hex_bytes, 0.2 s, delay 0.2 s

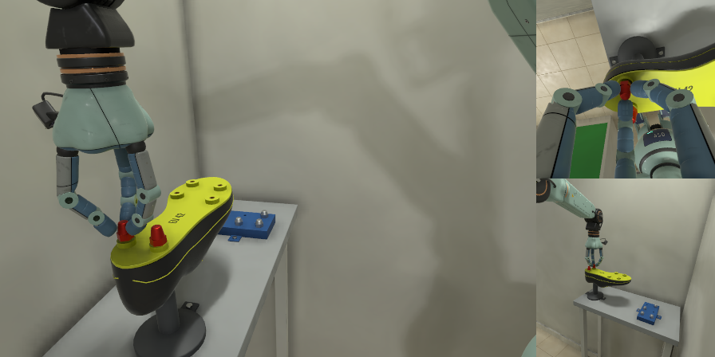R -170 177 360, 0 100 1, 82 0 57, 14, tips 0 -15 147, 13 7 147, -13 7 147. Base. Camera 368, -1 34 94, 100 3 0

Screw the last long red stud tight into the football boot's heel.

80080080080480623EDF48007F0801800800800800800800800800800
